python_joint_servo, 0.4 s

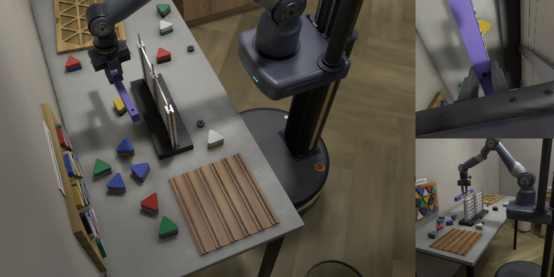R joints 4 51 67 0 62 -99, 606 -38 209, 0 0 -100, -100 -9 0, 22. Torso joints 587. Base. Camera 676 913 1167, -21 -53 -82, -93 38 -1
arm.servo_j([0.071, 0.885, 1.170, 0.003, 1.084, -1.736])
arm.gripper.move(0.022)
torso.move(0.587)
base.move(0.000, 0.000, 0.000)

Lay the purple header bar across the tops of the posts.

arm.servo_j([-0.036, 0.662, 1.341, 0.006, 1.145, -1.555])
arm.gripper.move(0.000)
